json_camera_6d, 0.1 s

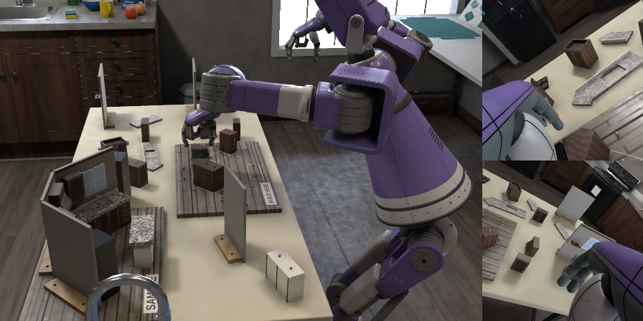R 211 -351 1937, -1 90 45, -98 -10 18, 63, tips 15 7 124, 23 86 125, 6 85 125, -10 40 66. L -131 -55 1748, -2 88 48, 99 -4 11, 39, tips 14 -10 124, 15 -84 126, 6 -43 68, -10 -39 62. Base. Camera 831, 1 -90 -44
{"right": {"position": [0.211, -0.351, 1.937], "rotation": [-0.203, 0.435, -0.877, -0.979, -0.098, 0.178], "gripper": 0.063, "thumb": [0.015, 0.007, 0.124], "index": [0.023, 0.086, 0.125], "middle": [0.006, 0.085, 0.125], "ring": [-0.010, 0.040, 0.066]}, "left": {"position": [-0.131, -0.055, 1.748], "rotation": [-0.115, -0.476, 0.872, 0.993, -0.037, 0.111], "gripper": 0.039, "thumb": [0.014, -0.010, 0.124], "index": [0.015, -0.084, 0.126], "middle": [0.006, -0.043, 0.068], "ring": [-0.010, -0.039, 0.062]}, "base": [0.000, 0.000, 0.000]}

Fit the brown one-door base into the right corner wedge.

{"right": {"position": [0.211, -0.352, 1.937], "rotation": [-0.203, 0.435, -0.877, -0.979, -0.098, 0.178], "gripper": 0.064, "thumb": [0.015, 0.007, 0.124], "index": [0.023, 0.086, 0.125], "middle": [0.006, 0.086, 0.125], "ring": [-0.010, 0.041, 0.066]}, "left": {"position": [-0.131, -0.063, 1.745], "rotation": [-0.116, -0.475, 0.873, 0.993, -0.038, 0.111], "gripper": 0.040, "thumb": [0.014, -0.008, 0.124], "index": [0.015, -0.085, 0.125], "middle": [0.006, -0.044, 0.073], "ring": [-0.010, -0.039, 0.064]}, "base": [0.000, 0.000, 0.000]}
